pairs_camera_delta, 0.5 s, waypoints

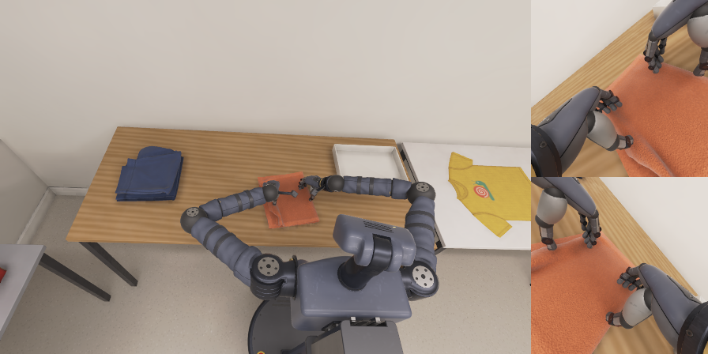R 198 79 1335, -16 62 77, -53 -71 46, 61, tips 15 9 124, 21 85 125, 4 85 125, -13 85 122, -28 87 109. L 47 95 1313, 4 59 81, -9 81 -58, 61, tips 15 -9 125, 21 -85 126, 4 -85 125, -12 -86 122, -28 -87 109. Base. Camera 1152, 7 -60 -80

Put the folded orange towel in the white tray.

R: position x=+1 y=-4 z=+5 rotation rx=-0.3 ry=+1.0 rz=+1.4 grip=+1 thumb thumb_x=+0 thumb_y=+0 thumb_z=+0 index index_x=+0 index_y=+0 index_z=+0 middle middle_x=+0 middle_y=+0 middle_z=+0 ring ring_x=+0 ring_y=+0 ring_z=+0 little little_x=+0 little_y=+0 little_z=+0 | L: position x=+1 y=+0 z=+0 rotation rx=+0.0 ry=+0.1 rz=+0.0 grip=+1 thumb thumb_x=+0 thumb_y=+0 thumb_z=+0 index index_x=+0 index_y=+0 index_z=+0 middle middle_x=+0 middle_y=+0 middle_z=+0 ring ring_x=+0 ring_y=+0 ring_z=+0 little little_x=+0 little_y=+0 little_z=-1 | base forward=+0 left=+0 turn_left=+0.0
